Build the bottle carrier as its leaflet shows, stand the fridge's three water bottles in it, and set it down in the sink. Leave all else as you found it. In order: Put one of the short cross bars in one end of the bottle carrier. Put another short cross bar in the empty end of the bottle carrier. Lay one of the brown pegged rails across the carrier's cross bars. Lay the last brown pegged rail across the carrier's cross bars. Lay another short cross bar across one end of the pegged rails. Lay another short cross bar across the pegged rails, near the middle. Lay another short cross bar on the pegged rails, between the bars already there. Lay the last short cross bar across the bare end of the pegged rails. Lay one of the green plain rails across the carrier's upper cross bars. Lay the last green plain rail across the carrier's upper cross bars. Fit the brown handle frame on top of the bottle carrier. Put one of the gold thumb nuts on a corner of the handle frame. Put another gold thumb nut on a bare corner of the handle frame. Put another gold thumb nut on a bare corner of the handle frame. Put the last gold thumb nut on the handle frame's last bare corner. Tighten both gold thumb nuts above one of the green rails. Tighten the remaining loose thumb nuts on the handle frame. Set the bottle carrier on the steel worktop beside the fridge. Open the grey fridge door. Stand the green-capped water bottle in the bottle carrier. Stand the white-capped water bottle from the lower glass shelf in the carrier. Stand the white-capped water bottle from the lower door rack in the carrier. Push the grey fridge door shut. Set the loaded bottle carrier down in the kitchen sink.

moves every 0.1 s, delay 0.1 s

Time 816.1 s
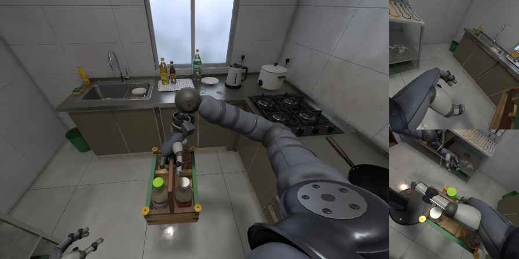C541 R492605325538591486408535482021t622528545i522572603m505556592r487554589l468567590e568584338 L418647284542552575591479463056t515489625i524418626m506417626r490460566l478461559e444628162 E466540

B536500503
B537500503
B527500502
hold
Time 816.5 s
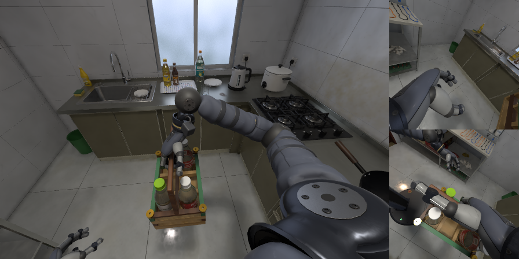C541 R492605325538591486408535482020t622528545i522571602m505555591r487554589l468567590e568584338 L418647284542552575591479463056t515489625i524418626m506417626r490460566l478461559e444628162 E466540

hold
hold
B500500500
B502500500
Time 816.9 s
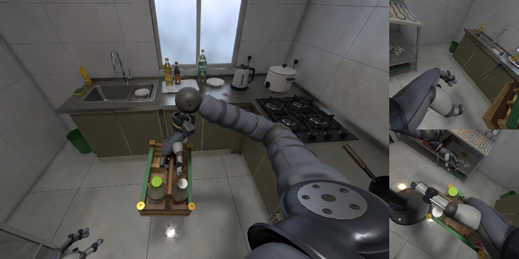C541 R492605325538592487408535483023t622528545i522576605m505557592r487554588l468566590e569584337 L419647283542552574591479463056t515489625i524418626m506417626r490460566l478461559e445628160 E466540

B504500500
B505500500
B505500500
B505500500
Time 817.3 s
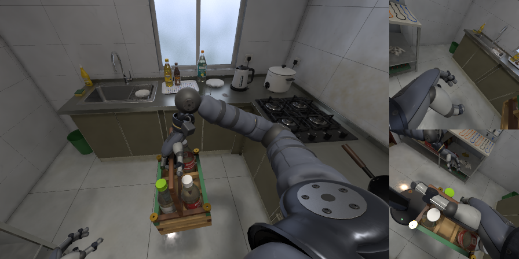C541 R493605324538591485408536482019t622528545i522570601m505554590r487554589l468567590e568584337 L418647284542552575591479463056t515489625i524418626m506417626r490460566l478461559e444628161 E466540

B505500501
B506500501
B507500501
B507500500
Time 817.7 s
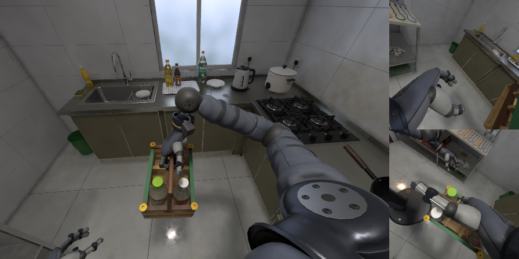C541 R492605325538592487408535483022t622528545i522575604m505556592r487554589l468566590e568584338 L418647284542552575591479463056t515489625i524418626m506417626r490460566l478461559e444628162 E466540

B507500500
B508500500
B509500501
B509500501
